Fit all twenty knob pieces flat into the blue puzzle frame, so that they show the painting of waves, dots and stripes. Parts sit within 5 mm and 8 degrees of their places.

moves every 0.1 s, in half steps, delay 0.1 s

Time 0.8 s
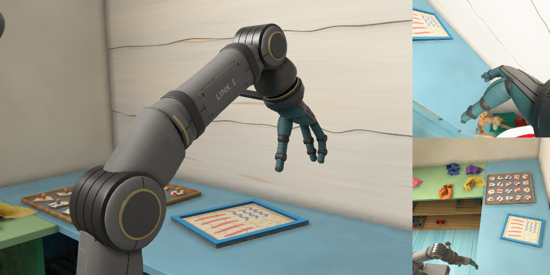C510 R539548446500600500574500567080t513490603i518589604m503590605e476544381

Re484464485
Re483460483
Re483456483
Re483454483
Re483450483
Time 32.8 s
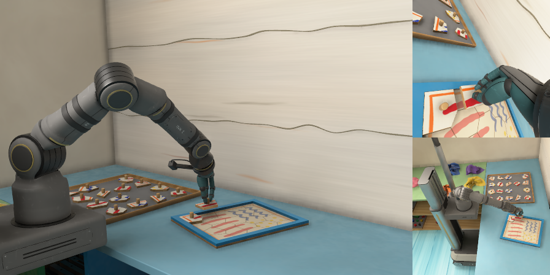C510 R497606594500600502530498595005t513531604i518549605m503548604e451518517

R500526500
R500526500
R502522499
R500518500
R498512501
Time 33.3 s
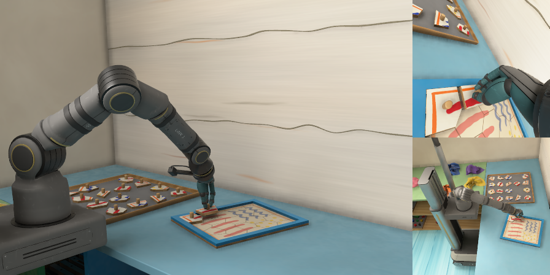C510 R497611594501600502530498595005t513531604i518549605m503548604e452519518

R497508503
hold
R498504501
R498506501
R498506501
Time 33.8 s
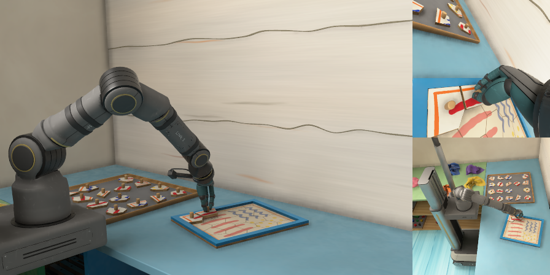C510 R497613595501600502530498595005t513531604i518549605m503548604e453520518

R500504500
R500502500
hold
hold
hold
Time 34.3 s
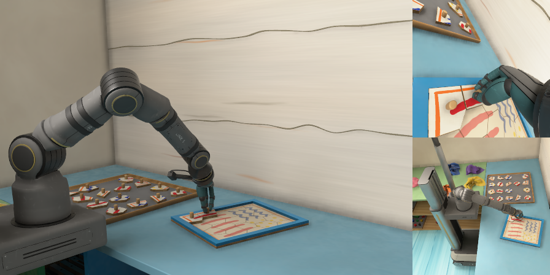C510 R497614595501600502530498595005t513531604i518549606m503548604e453520518

Rt497487500i500507500m500507499
Rt498488499i499507500
Rt498488499m501507499
Rt498492499i500507500m500509500
Rt499497501m500507502
Rt499500501m500504502
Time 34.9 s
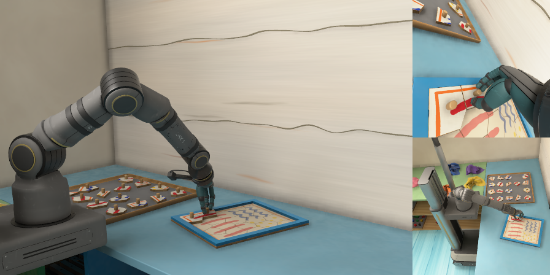C510 R497614595501600502530498595027t510518603i517557605m504558603e453521518

Rt500502501
hold
hold
R500484500t503502500i500498500
R500470500t503506499i500495499m500498500
R498458501t502501500i500498500m499500500
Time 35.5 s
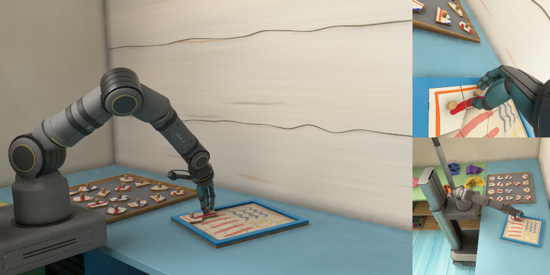C510 R497613595501600502530498595027t511520604i518559605m504560605e453519518

R491458505498500501500i500501500m500499500
R470466521494504502500
R443478542490506504500m500499500
R411486565486510505500
R386490582483512505500
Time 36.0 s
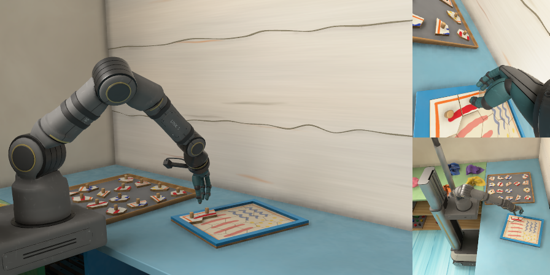C510 R493606598500600499532501595026t512521604i518559605m504559605e448513522

R371492592483514505500
R363492596484516506500
R362492597488516505500
R359494597491516505500e405482594
R359496597497514503500
